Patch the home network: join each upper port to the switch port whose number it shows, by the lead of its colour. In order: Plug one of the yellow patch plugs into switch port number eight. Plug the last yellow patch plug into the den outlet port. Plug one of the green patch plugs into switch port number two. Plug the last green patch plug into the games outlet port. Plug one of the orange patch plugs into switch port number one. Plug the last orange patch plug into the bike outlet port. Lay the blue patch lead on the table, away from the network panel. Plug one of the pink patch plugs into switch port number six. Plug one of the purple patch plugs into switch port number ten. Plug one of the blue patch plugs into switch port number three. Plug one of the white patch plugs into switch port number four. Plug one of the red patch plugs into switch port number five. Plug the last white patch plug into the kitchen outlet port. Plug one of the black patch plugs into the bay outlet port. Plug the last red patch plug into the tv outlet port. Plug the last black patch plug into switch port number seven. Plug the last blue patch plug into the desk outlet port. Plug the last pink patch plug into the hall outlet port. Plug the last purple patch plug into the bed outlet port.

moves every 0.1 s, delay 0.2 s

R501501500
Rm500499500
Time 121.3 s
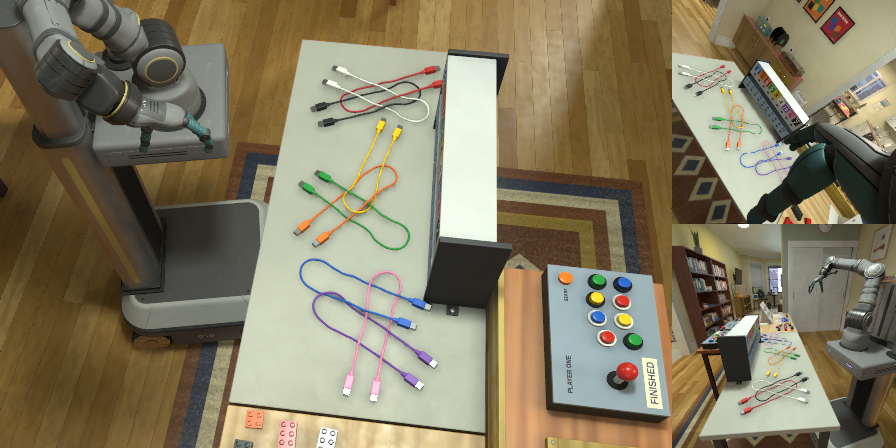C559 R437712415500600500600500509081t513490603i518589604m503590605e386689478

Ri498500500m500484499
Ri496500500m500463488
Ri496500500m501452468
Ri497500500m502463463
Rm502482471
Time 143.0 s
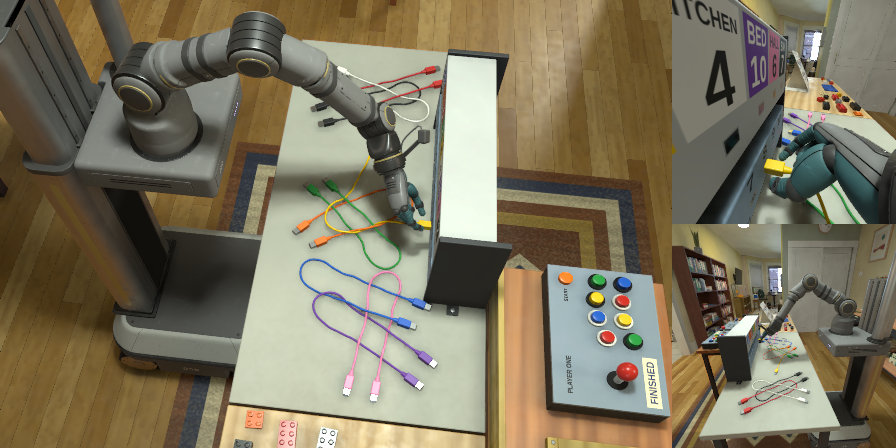C559 R542789430563576481472499404015t509522604i513562605m506537558e469697456

R460500532500476499500
R467505535500471499500t501499500
R478509537501468499500i500499500
R486510538501467500500
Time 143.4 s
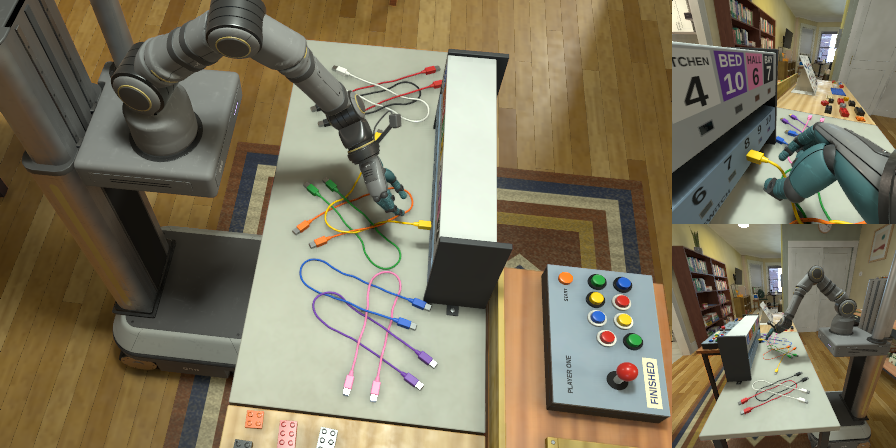C559 R530785438566575493491499400016t512520604i513560605m506536562e462687457

R491511538501466499500m500500501
R493511538501466499500
R494510539502466499500
R494510539502466499500
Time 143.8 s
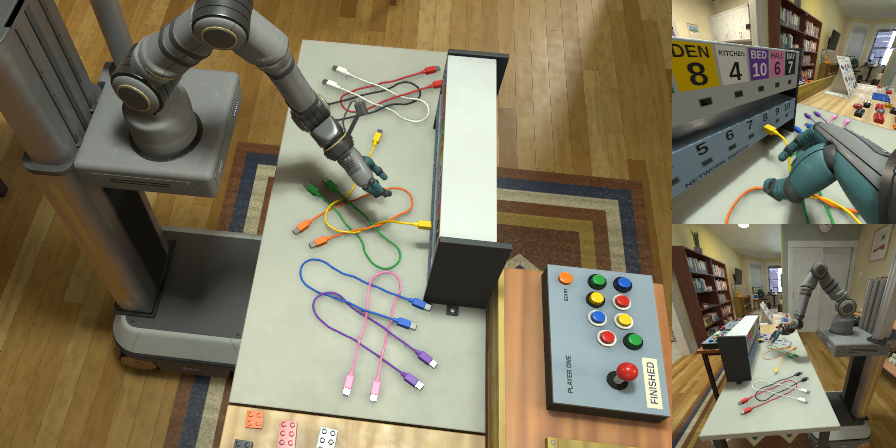C559 R525788451565574517527499404017t512519604i513560605m506536562e459685456

R495510539502465499500
R495510538501465499500
R496510538501465499500
R496510538502466499500
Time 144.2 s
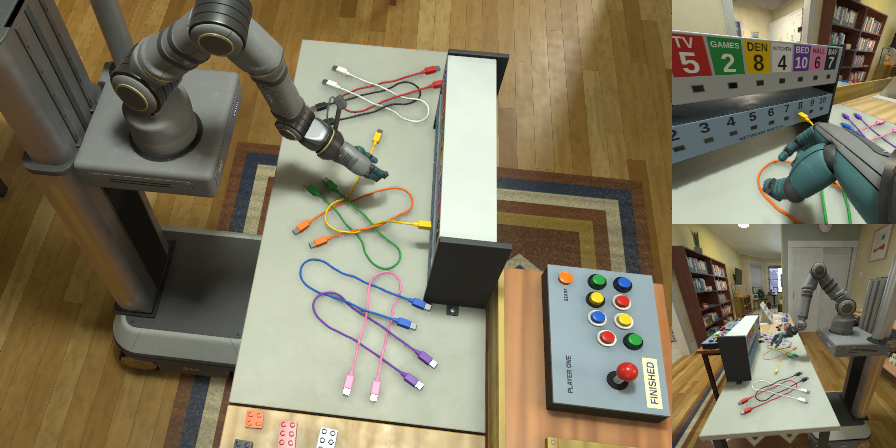C559 R523791464555573541560500420017t512519605i513560605m506536563e459687452

R497511537502467499500
R497513535502469499500
R498518527501475499500
R499521518501482500500
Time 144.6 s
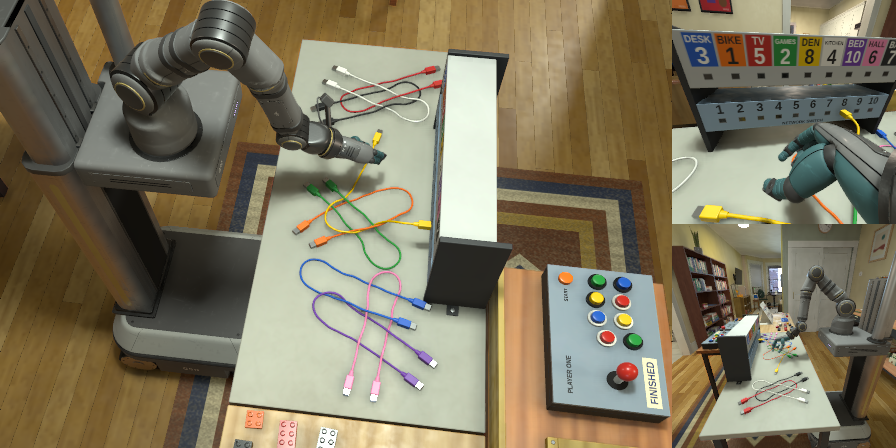C559 R520793477536572559585500447017t513519605i513560605m506536563e461690447

R500520510
R501516504
R501511501
hold
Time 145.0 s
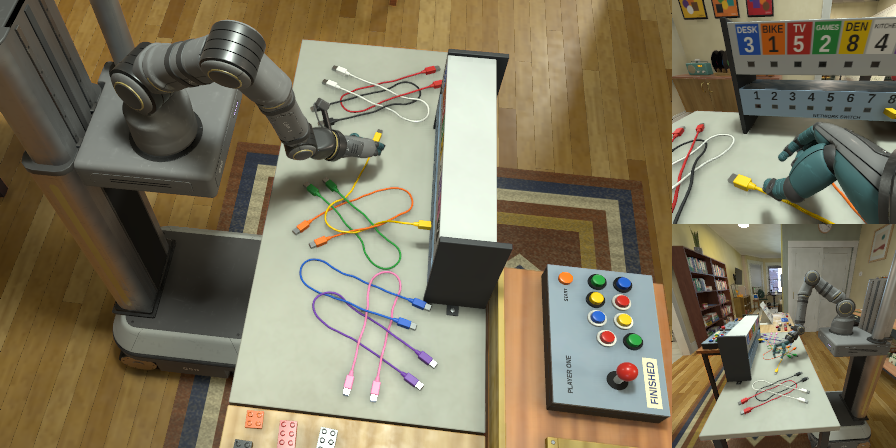C559 R519799483524571566594501465017t512519605i513560605m506536563e464696443

hold
hold
hold
R504505505t500503500i500497500
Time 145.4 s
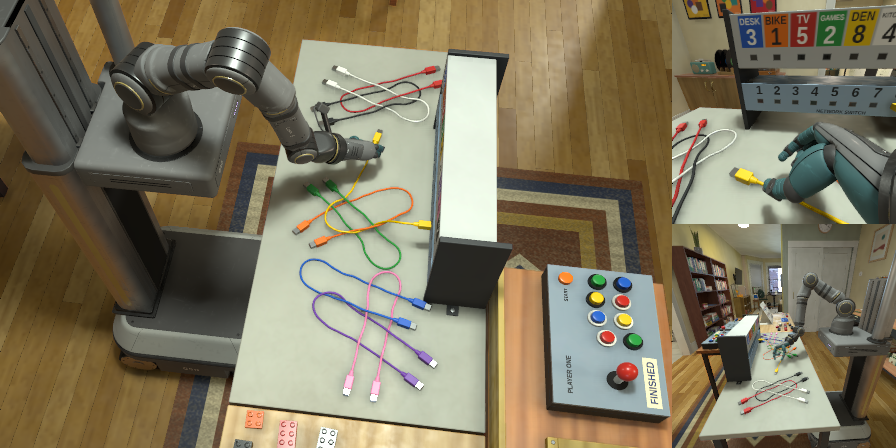C559 R519801484524571566594501465017t512519605i513560605m506536563e465697443

R506509512
R510515522t501508499i501493499m500500498
R511520528500501499500t500501500i500499500m499500500
R511523528
R509523523m500500501
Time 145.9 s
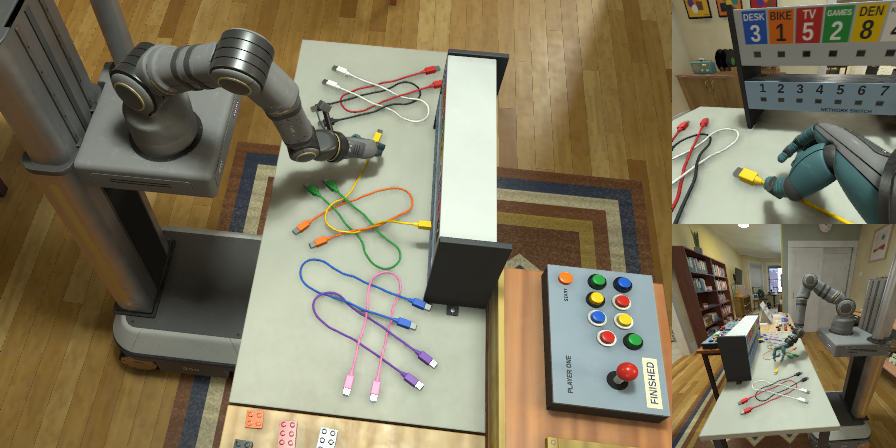C559 R521803488524571566594501465010t513523604i513555605m506536562e469701446

R507520515
R504516509
hold
hold
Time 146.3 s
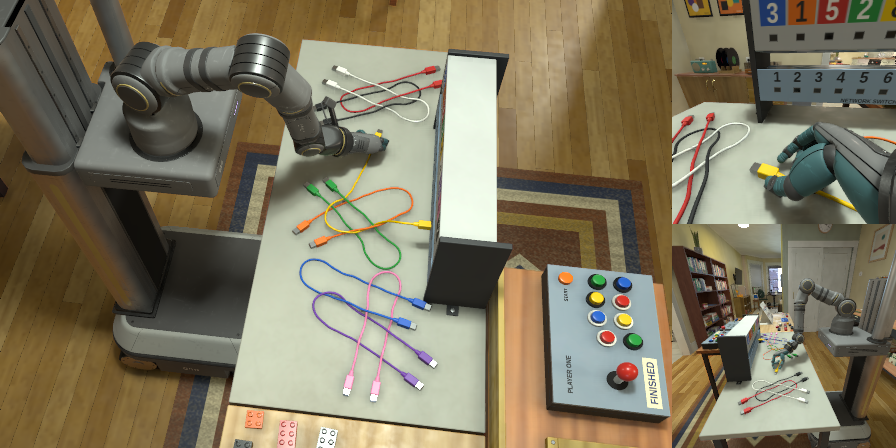C559 R524810495525571566594500465012t513522605i513557605m505536562e473707449

hold
Rt500503500i500497500
Rt500506500i500495500
hold
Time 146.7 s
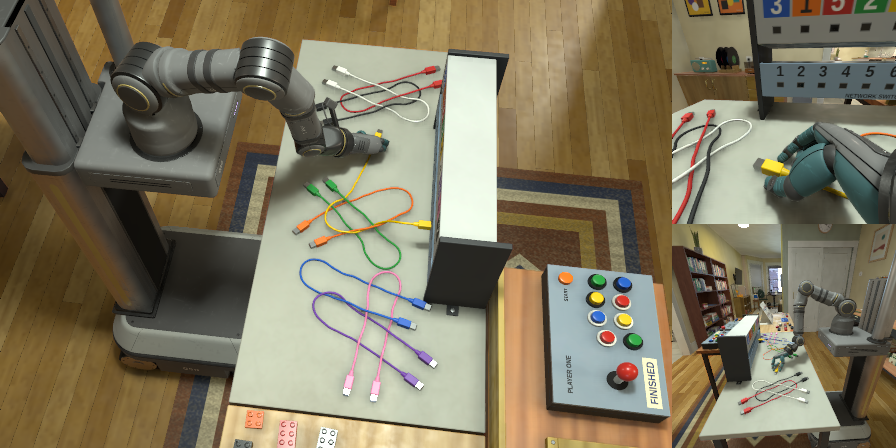C559 R524811496525571566593500465012t513522605i513557605m505536562e474708450

Rt500505500i500495500
Rt500505500i501495500
Rt500501499i500498499
Rt500505498i501494498m500500499
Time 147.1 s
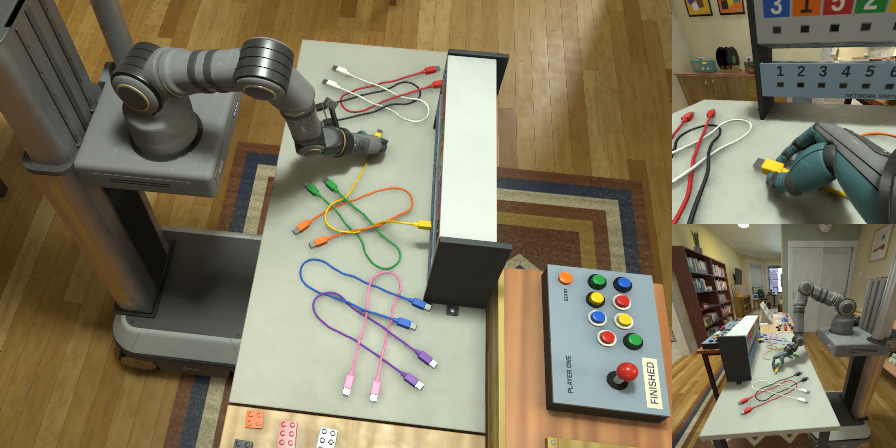C559 R524811496525571566593500465005t513527605i513552606m505536562e474708450

Rt500510496i501491496m500500497
R502501500t501511496i502490496
R502495500t501511497m500500497
R502487500m500500497
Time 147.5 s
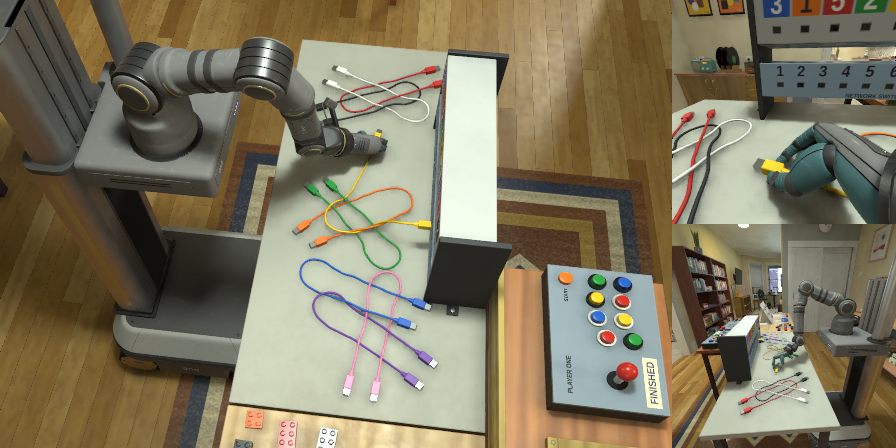C559 R524811496525571566593500465003t513528604i513551605m505537560e474708450

R501482499i501490497
R501480499m500500497
R501486499
hold
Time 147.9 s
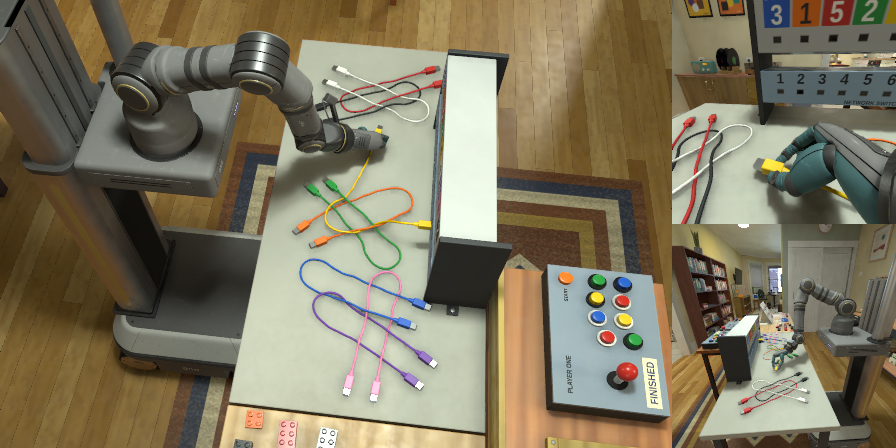C559 R524806496525571566593500464003t513528604i513551605m506537557e472704450

Rm500500498
hold
hold
R502496499500501500500m500501498
R502490497500502500500
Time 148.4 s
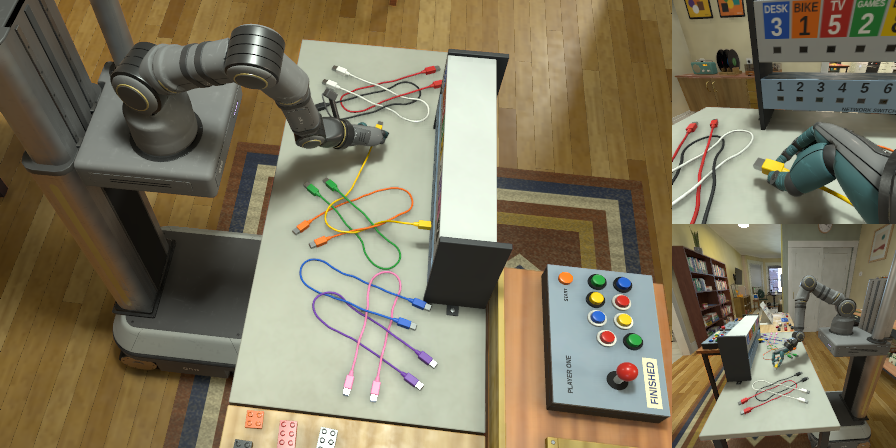C559 R524804496525571566593500464003t513528604i513551605m506537555e471702450

R502482491500508500500
R503476484500514500500
R503474477499521501500
R504474472499527501500
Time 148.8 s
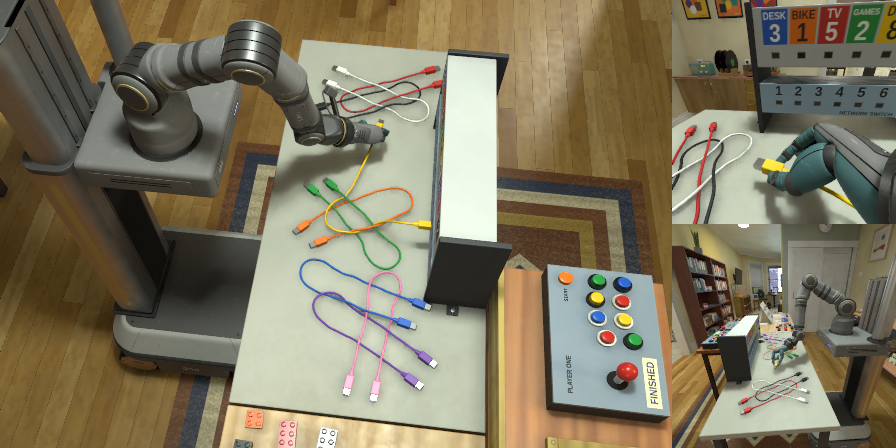C559 R524800494528571565592500460003t513528604i513551605m506538553e468697451

R504475468499530501500
R505476466499532501500
R506476465499533501500
R506476465499534501500
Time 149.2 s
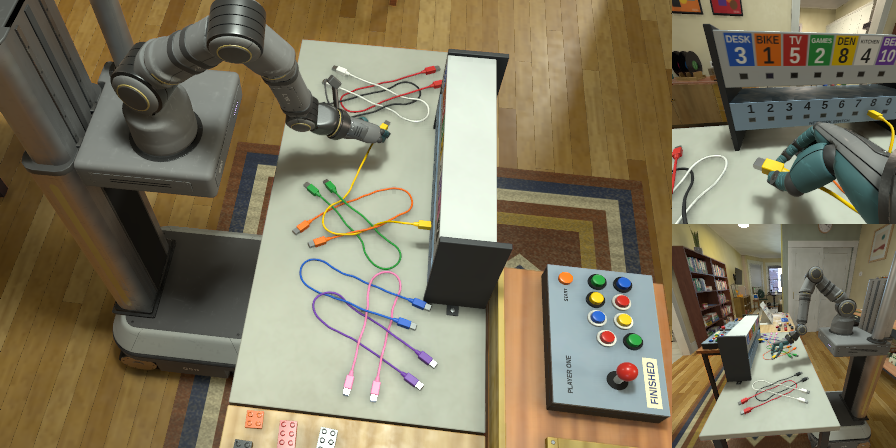C559 R525791485545572554577500436003t513528604i513551605m506538553e462688456

R506475465499534501500
R506475465499534502500
R507475465499534502500
R508475466500534502500
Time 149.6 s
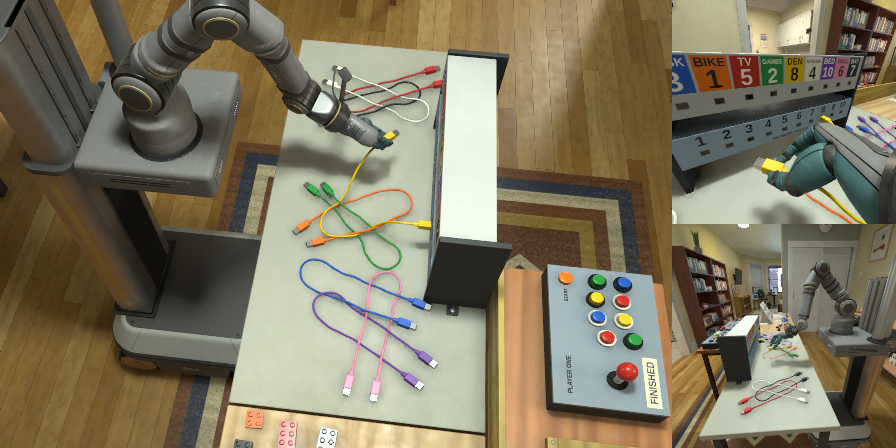C559 R527783473560573533549500413003t513528604i513551605m506538553e457682462

R510476467500533502500
R512477467500532502500
R516480471500528502500
R520485477500523501500
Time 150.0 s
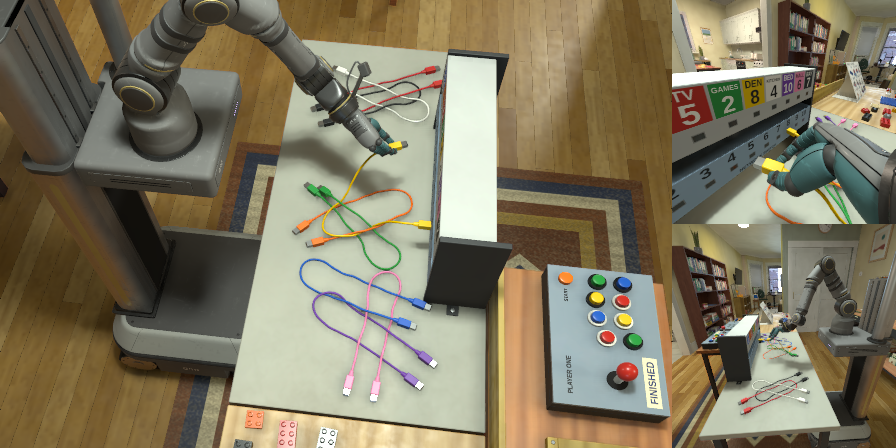C559 R530774461567574509514500401003t513528604i513551605m506538553e454679465

R522491484500515501500
R523496490
R520499494
R516501497500501500500
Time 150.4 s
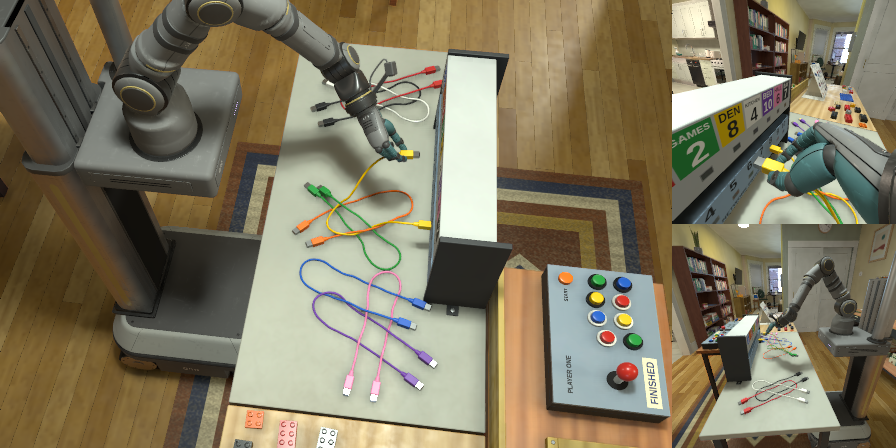C559 R536769453566575493490500401003t513528604i513551605m506538553e457682465

R510501498
hold
hold
hold
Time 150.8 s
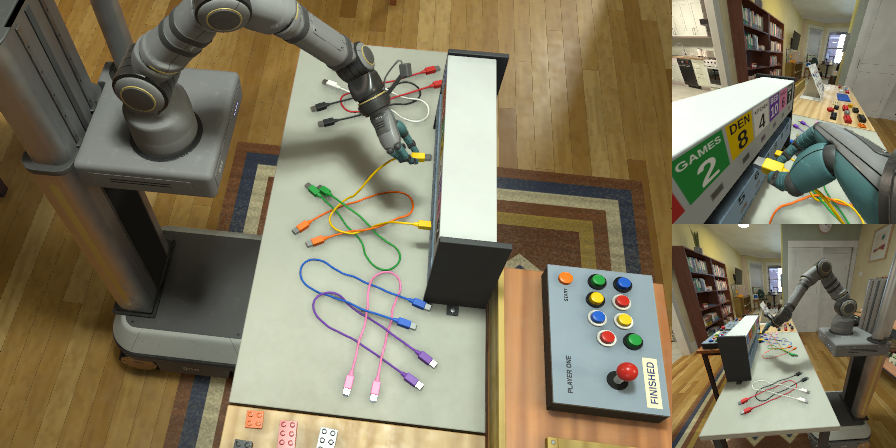C559 R539769453566575492489500401003t513528604i513551605m506538553e459684464

R507502499
R511503498
R513503498t502510497
R512503498
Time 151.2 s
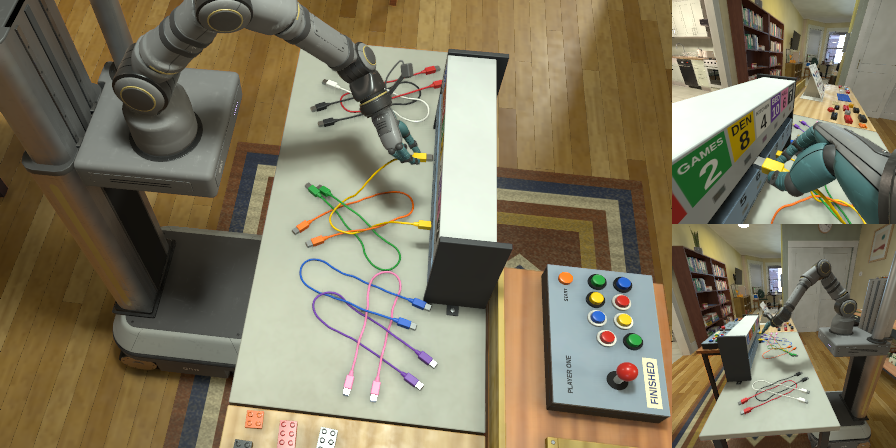C559 R541769452566575492489500401003t513528604i513551605m506538553e460684464

R511502499
R510502499
hold
hold
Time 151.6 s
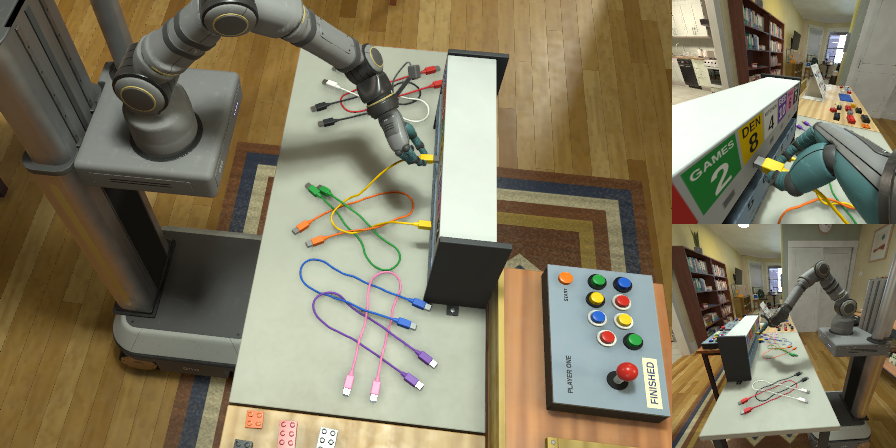C559 R544769452566575492489500401003t513528604i513551605m506538553e461686464

hold
hold
R505501500500502500500t504518493i503482493m500500501
R507500501500505500500t505528486i505473486
R509500502500507500500t506531483i507470483
